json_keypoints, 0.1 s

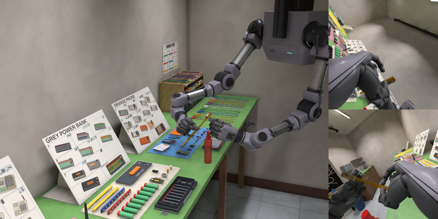R 581 -4 178, -35 86 -36, 87 44 22, 0, tips 15 35 109, 21 54 110, 5 45 62, -12 43 56, -28 40 51. L 529 33 239, 35 -87 36, -87 -44 -21, 13, tips 16 -27 109, 23 -66 110, 5 -43 75, -11 -40 66, -27 -38 59. Base. Camera 1394 1284 758, -43 -85 -30, -89 45 -2
{"right": {"points": [623.4, -107.7, 221.7, 572.6, -8.5, 176.2, 589.9, 0.4, 180.5], "thumb": [15.2, 35.2, 108.5], "index": [21.5, 54.2, 109.6], "middle": [5.0, 45.4, 62.5], "ring": [-11.8, 42.8, 56.1], "little": [-27.8, 40.2, 50.6]}, "left": {"points": [486.7, 136.8, 196.4, 514.4, 25.8, 236.0, 542.9, 40.1, 242.7], "thumb": [15.6, -27.0, 108.6], "index": [22.6, -65.8, 109.5], "middle": [5.0, -43.4, 74.6], "ring": [-11.3, -40.1, 66.1], "little": [-27.0, -37.6, 59.5]}, "base": [0.0, 0.0, 0.000]}

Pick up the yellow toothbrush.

{"right": {"points": [622.9, -106.9, 221.5, 571.9, -7.7, 176.2, 589.3, 1.2, 180.5], "thumb": [17.1, 43.9, 103.7], "index": [21.5, 48.9, 107.2], "middle": [5.0, 45.4, 62.4], "ring": [-11.7, 42.8, 56.0], "little": [-27.7, 40.2, 50.5]}, "left": {"points": [488.5, 133.2, 197.6, 516.0, 22.0, 236.9, 544.7, 36.4, 243.7], "index": [22.6, -65.7, 110.3], "middle": [5.0, -44.1, 74.6], "ring": [-11.3, -40.1, 66.8], "little": [-27.0, -37.6, 60.0]}, "base": [-0.1, -0.2, 0.000]}
